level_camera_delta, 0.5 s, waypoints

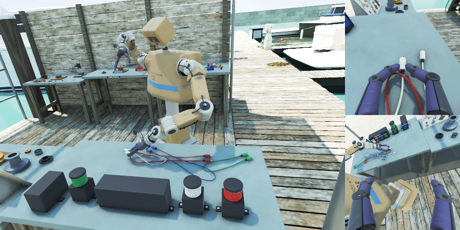R -399 279 1577, 0 73 -68, -87 34 36, 126, tips 0 -74 146, 0 74 147. L -296 661 993, -79 58 19, 24 0 97, 9, tips 0 13 145, 0 -12 146. Base. Camera 1562, -3 41 91, 100 8 0

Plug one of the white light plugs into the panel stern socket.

R500500500500500500500 L586475426500428502491t500467479i500546464 B500500500
